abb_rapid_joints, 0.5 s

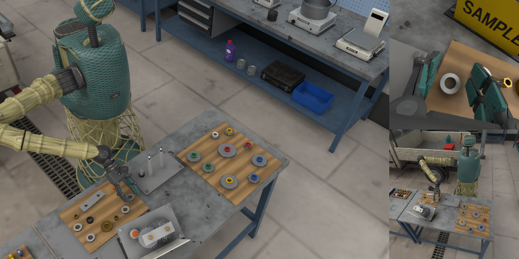R joints 123 58 44 126 -134 -44 77, 745 -253 49, 69 15 -71, 21 -98 0, 55. Torso joints 573. Base. Camera 1598 -659 1455, -51 47 -72, 64 77 5
MoveAbsJ [123.3,58.1,43.8,125.8,-133.8,-44.2,77.0], vmax, fine, tool0;
g_MoveTo 55.3;
Set_torso [572.9];
Set_base [0.0,0.0,0.0];

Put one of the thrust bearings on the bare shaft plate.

MoveAbsJ [122.4,58.1,43.8,125.7,-135.1,-44.0,77.8], vmax, fine, tool0;
g_MoveTo 25.3;
